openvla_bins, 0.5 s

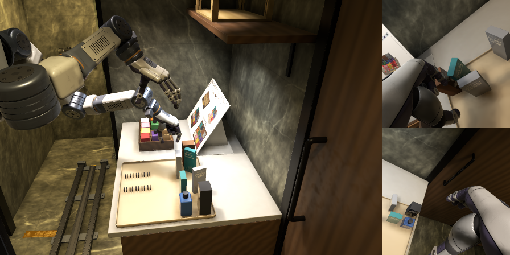R -101 -79 846, -1 89 47, 100 5 -6, 96, tips 15 -12 123, 21 106 124, 4 106 125, -13 107 122, -28 104 102. L -91 54 1200, -2 89 46, -98 7 -18, 31, tips 15 -15 124, 15 -79 125, 6 -43 74, -10 -40 66, -22 -39 59. Base. Camera 772, 1 -88 -47

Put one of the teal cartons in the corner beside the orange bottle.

128 128 128 128 128 128 255 128 128 128 128 128 128 128 128 128 128 128 128 128 128 128 157 168 47 128 127 126 84 128 128 128 128 128 128 128 128 128 128 128 128 128 128 128 128 128 128
